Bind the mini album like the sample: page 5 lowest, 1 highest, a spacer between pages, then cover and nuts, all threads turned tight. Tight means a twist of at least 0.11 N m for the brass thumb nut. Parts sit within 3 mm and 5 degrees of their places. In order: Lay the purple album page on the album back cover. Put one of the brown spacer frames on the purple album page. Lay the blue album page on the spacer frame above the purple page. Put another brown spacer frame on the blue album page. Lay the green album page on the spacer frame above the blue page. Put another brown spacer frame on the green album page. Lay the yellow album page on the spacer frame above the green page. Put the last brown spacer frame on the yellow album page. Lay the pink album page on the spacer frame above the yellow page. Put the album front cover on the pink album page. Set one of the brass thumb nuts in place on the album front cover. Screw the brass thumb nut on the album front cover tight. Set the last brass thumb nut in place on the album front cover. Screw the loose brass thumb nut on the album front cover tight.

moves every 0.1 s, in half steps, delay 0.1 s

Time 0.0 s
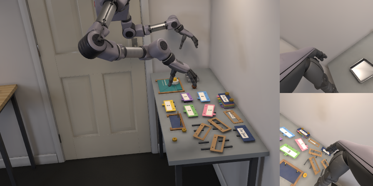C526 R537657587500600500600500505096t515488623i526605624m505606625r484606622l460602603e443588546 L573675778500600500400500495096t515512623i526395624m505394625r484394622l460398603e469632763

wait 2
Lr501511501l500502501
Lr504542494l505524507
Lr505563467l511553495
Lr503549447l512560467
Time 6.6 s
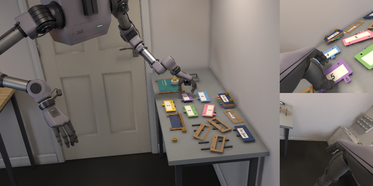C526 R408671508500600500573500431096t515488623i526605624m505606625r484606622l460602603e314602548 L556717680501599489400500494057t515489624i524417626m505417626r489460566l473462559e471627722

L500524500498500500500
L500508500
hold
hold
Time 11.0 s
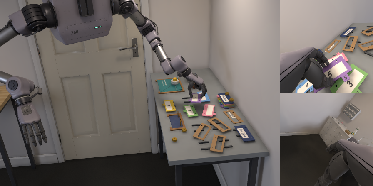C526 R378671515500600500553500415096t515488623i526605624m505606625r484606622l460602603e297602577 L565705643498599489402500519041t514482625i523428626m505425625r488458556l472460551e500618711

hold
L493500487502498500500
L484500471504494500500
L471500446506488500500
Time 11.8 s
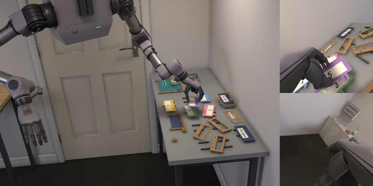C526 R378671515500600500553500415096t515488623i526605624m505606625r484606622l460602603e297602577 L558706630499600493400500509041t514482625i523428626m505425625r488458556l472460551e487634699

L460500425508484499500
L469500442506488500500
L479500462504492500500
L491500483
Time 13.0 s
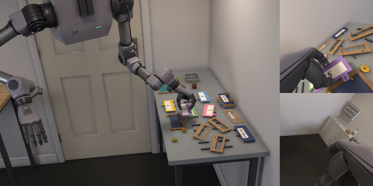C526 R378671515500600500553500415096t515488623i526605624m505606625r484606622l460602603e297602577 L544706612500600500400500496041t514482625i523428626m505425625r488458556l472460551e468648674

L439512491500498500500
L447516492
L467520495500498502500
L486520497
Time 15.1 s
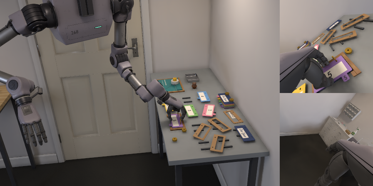C526 R378671515500600500553500415096t515488623i526605624m505606625r484606622l460602603e297602577 L531722610500600500400500494041t514482625i523428626m505425625r488458556l472460551e456649668

L500500500500502498500t501497499i500498499m500500499r500501505l500501504
Lt501503500i501493500m500496500r500503509l501502508
Lt501504500i501492500m500495500
Lt500505500i500495500
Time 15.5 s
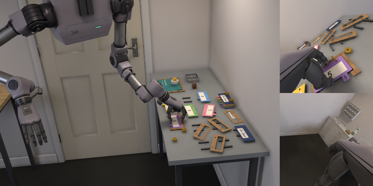C526 R378671515500600500553500415096t515488623i526605624m505606625r484606622l460602603e297602577 L531722610500600500400500495045t515483624i523423625m505423625r489460563l473462557e456649668

Lt500503500
Lt500501500
hold
L500492500t500502500i500497500m500498500
L500474500
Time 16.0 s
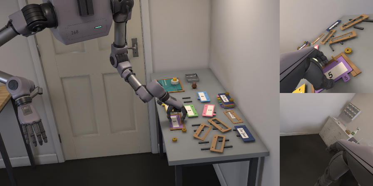C526 R378671515500600500553500415096t515488623i526605624m505606625r484606622l460602603e297602577 L531722610500600500400500495052t515487624i523420625m505420625r489460566l473462559e456649668

L504454496500502502500
L511436489500506502500
L530442473502516504500
L550466454502526506500
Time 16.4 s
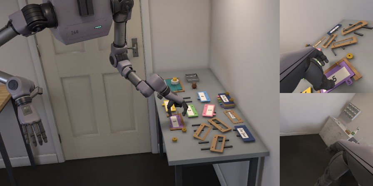C526 R378671515500600500553500415096t515488623i526605624m505606625r484606622l460602603e297602577 L533712608500600500400500498056t515488624i524418625m505418625r489460566l473462559e456649669

L567488438503534508500
L573498434503536510500
L573500432503538510500
L571498434503536510500
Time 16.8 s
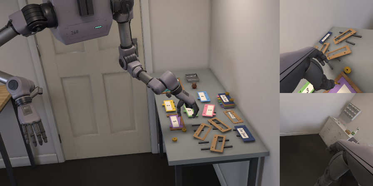C526 R378671515500600500553500415096t515488623i526605624m505606625r484606622l460602603e297602577 L546709596494600503402493521056t515488624i524418625m505418625r489460566l473462559e470651663

L571502434503536510500
L569508436501534510500
L558522447501528510500
L539540465503520510500
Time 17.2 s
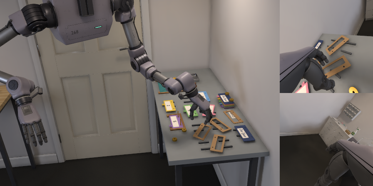C526 R378671515500600500553500415096t515488623i526605624m505606625r484606622l460602603e297602577 L560711583488599507411486544056t515488624i524418625m505418625r489460566l473462559e487650652

L519550482503510510500
L505546494503504508500
L502532500
L500516500
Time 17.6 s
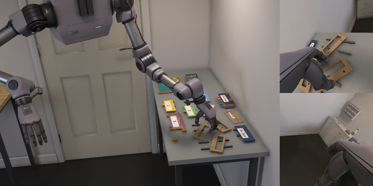C526 R378671515500600500553500415096t515488623i526605624m505606625r484606622l460602603e297602577 L564720580482598510416479550056t515488624i524417625m505418625r489460566l473462559e494648642

hold
L500500500
hold
L500504500
L498512502502498500500
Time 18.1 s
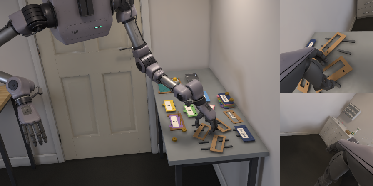C526 R378671515500600500553500415096t515488623i526605624m505606625r484606622l460602603e297602577 L564721580482598510416479550056t515488624i524418625m505418625r489460566l473462559e495648642

L498512502t500496500i500504500m500503500
Lt500492500i499507500m500507500
L500502500t500489500i499510500m500510500
Lt500498500i500503500m500504500
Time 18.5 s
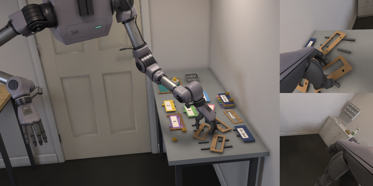C526 R378671515500600500553500415096t515488623i526605624m505606625r484606622l460602603e297602577 L563723580482598511415479549046t515483624i523423625m505423625r489460566l473462559e494648641

Lt501494499i500502500m500503499l500500499
Lt501487497i500504499m500505498r500500497l500500497
Lt501483497i500506499m500507498
Lr500500497l500500498
Lr500500497l500500498
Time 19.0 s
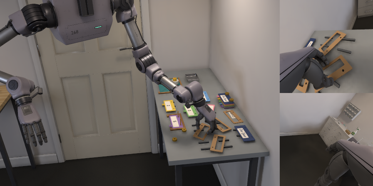C526 R378671515500600500553500415096t515488623i526605624m505606625r484606622l460602603e297602577 L563723580482598511415479549042t515482624i523426625m505424625r489460563l473462557e494648641

L500492500l500500498
L500476500r500500497l500500498
L500452502500502500500
L498428502498506500500r500499497l500499498
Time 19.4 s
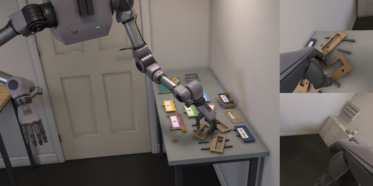C526 R378671515500600500553500415096t515488623i526605624m505606625r484606622l460602603e297602577 L563721580482598511415479549042t514481624i523426625m505424625r489460560l473462554e494648642

L491428507496518500500
L479444516492540503500
L468466523488556503500r500499499l500499498
L464484527486562503500
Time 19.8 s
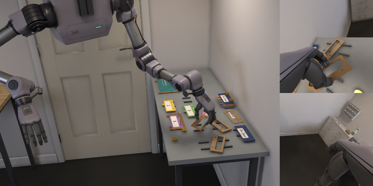C526 R378671515500600500553500415096t515488623i526605624m505606625r484606622l460602603e297602577 L561707581483598511423480561042t514481624i523426625m505424625r488459557l473461553e495648650

L464496525486562503500
L464500525488564503500r500499499
L466500525488564501500
L464502525488564501500
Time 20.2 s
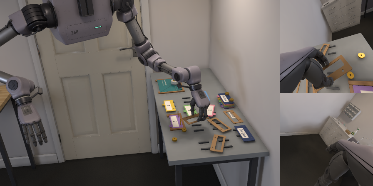C526 R378671515500600500553500415096t515488623i526605624m505606625r484606622l460602603e297602577 L554705587486599509457486589041t514481624i523426625m505424625r488458556l472460551e498646665

L466502525488564503500
L466500525488564503500
L466500527490564501500
L464502527490564501500
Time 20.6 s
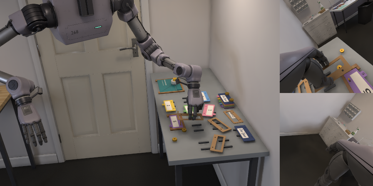C526 R379671515500600500553500415096t515488623i526605624m505606625r484606622l460602603e297602577 L547705592489599507500493600041t514481624i523426625m505424625r488458556l472460551e503642673

L464502525490564501500
L466500525492564501500
L466500525494564499500
L466500525494564499500
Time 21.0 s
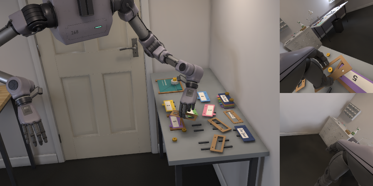C526 R379671515500600500553500415096t515488623i526605624m505606625r484606622l460602603e297602577 L540705597493600505544499590041t514481624i523426625m505424625r488458556l472460551e507639676

L464502525494564499500
L466502525494562499500
L466502525496564498500
L464500525496564498500
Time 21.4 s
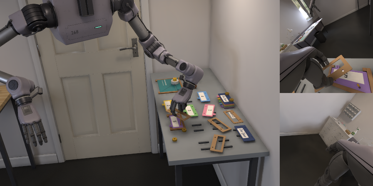C526 R378671515500600500553500415096t515488623i526605624m505606625r484606622l460602603e297602577 L532705602496600502579501562041t514481624i523426625m505424625r488458556l472460551e506640674

L466500523496562498500
L466500523498560498500
L473500518500548496500
L481500512500534498500
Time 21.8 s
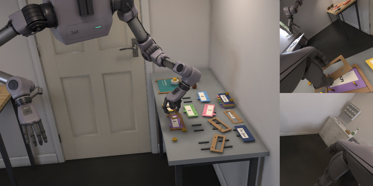C526 R378671515500600500553500415096t515488623i526605624m505606625r484606622l460602603e297602577 L525705607499600500598501522041t514481624i523426625m505424625r488458556l472460551e502643670

L489502509500522498500
hold
L498500500
hold
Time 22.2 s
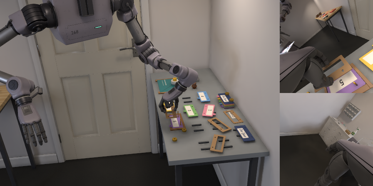C526 R378671515500600500553500415096t515488623i526605624m505606625r484606622l460602603e297602577 L523705609500600500600500504041t514481624i523426625m505424625r488458556l472460551e498645668

hold
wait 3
L498500500
hold
hold
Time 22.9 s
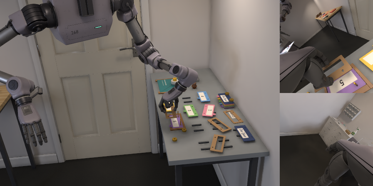C526 R378671515500600500553500415096t515488623i526605624m505606625r484606622l460602603e297602577 L522705609500600500600500505041t514481624i523426625m505424625r488458556l472460551e498645667

hold
L516506503
L531512505500498500500
L539518507500496500500
L535522507
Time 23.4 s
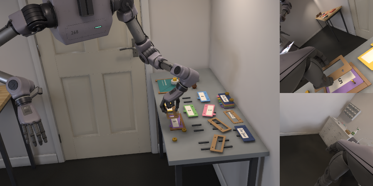C526 R378671515500600500553500415096t515488623i526605624m505606625r484606622l460602603e297602577 L525707609500600500600500505041t514481624i523426625m505424625r488458556l472460551e500645667

L522522504500498500500
L510520501
L500516500
L500512500
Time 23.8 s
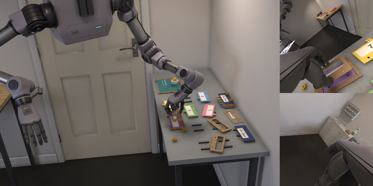C526 R379671515500600500553500415096t515488623i526605624m505606625r484606622l460602603e297602577 L530711610500600500600500507041t514481624i523426625m505424625r488458556l472460551e502644665

L500508500
L500508500
hold
hold
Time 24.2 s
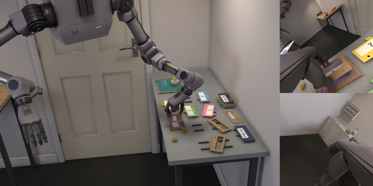C526 R378671515500600500553500415096t515488623i526605624m505606625r484606622l460602603e297602577 L530713610500600500600500507041t514481624i523426625m505424625r488458556l472460551e502645664

hold
L500512500
L500526500
L498536500
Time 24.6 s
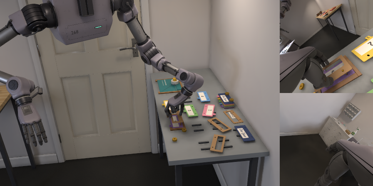C526 R379671515500600500553500415096t515488623i526605624m505606625r484606622l460602603e297602577 L530715610500600500600500507041t514481624i523426625m505424625r488458556l472460551e501645663

L498534500
L500526500
L500516498
L500510500
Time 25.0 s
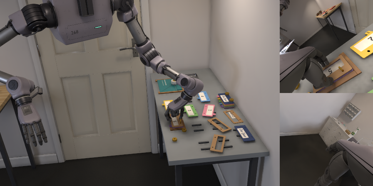C526 R378671515500600500553500415096t515488623i526605624m505606625r484606622l460602603e297602577 L530721610500600500600500507041t514481624i523426625m505424625r488458556l472460551e500646659

L500506500r500499500l500499500
Lt502489498i500503500m500506499r500500502l500500502
L500502500500502500500t501498499i500498500m500501499r500502506l501502505
Lt501504500i501495500m500497500r500501507l500502505
